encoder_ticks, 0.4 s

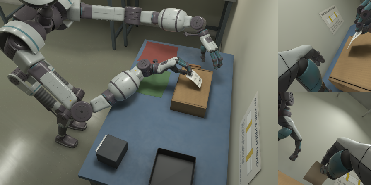R joints 82 18 -57 90 -44 -55 80, 970 28 1028, 92 -2 -39, 39 0 92, 0, tips 22 51 153, 30 67 154, 6 67 154. L joints 110 24 -60 39 96 -53 -45, 1084 194 991, 26 -17 -95, -66 69 -30, 105, tips 21 5 154, 29 -120 155, 6 -121 154. Torso joints 385. Base. Camera 997 -1006 1939, -20 65 -74, 96 29 0
2984,2252,1398,3077,1542,1418,2962,0,22,51,153,30,67,154,6,67,154,3303,2320,1367,2494,3143,1450,1536,105,21,5,154,29,-120,155,6,-121,154,385,0,0,2048

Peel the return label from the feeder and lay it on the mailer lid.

2982,2245,1400,3060,1540,1425,2970,0,24,64,148,30,59,150,7,61,152,3303,2320,1367,2494,3143,1450,1536,105,21,5,154,30,-120,155,6,-121,154,385,0,0,2048
